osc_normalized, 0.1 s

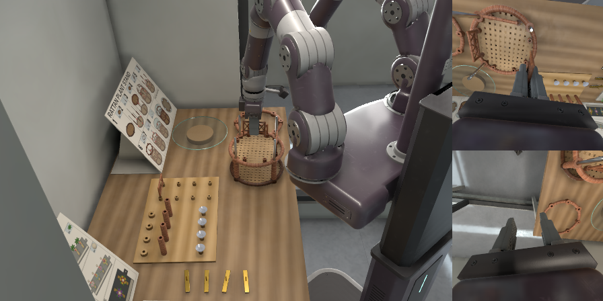R 453 -225 249, 0 0 -100, 39 92 0, 46. L 396 81 229, 0 1 -100, -70 72 1, 9. Base. Camera -406 760 1010, 63 -45 -63, -61 -79 -5

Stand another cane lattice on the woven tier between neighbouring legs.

[0.000, 0.000, 0.000, 0.000, 0.000, 0.000, 0.02, -0.003, 0.003, -0.111, 0.000, 0.000, 0.000, 1.00, 0.000, 0.000, 0.000]
